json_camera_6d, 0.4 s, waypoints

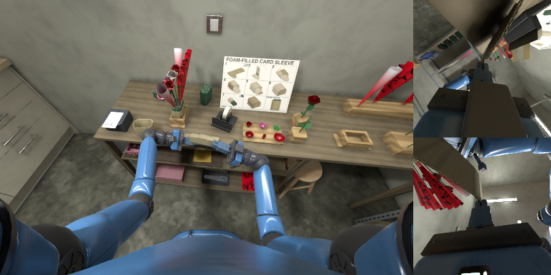R 33 28 683, -91 -38 -15, -24 79 -56, 2. L -53 23 829, 93 12 33, 17 -98 -13, 2. Base. Head 0 54. Camera 754, 0 -58 -81
{"right": {"position": [0.033, 0.028, 0.683], "rotation": [-0.333, 0.478, 0.813, -0.236, 0.792, -0.562], "gripper": 0.002}, "left": {"position": [-0.053, 0.023, 0.829], "rotation": [-0.309, -0.179, 0.934, 0.175, -0.976, -0.129], "gripper": 0.002}, "base": [0.000, 0.000, 0.000], "head": [0.000, 0.949]}

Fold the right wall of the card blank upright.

{"right": {"position": [0.040, 0.005, 0.698], "rotation": [-0.398, 0.678, 0.618, -0.233, 0.576, -0.783], "gripper": 0.000}, "left": {"position": [-0.053, 0.028, 0.834], "rotation": [-0.331, -0.063, 0.941, 0.194, -0.981, 0.003], "gripper": 0.000}, "base": [0.000, 0.000, 0.000], "head": [-0.002, 0.948]}
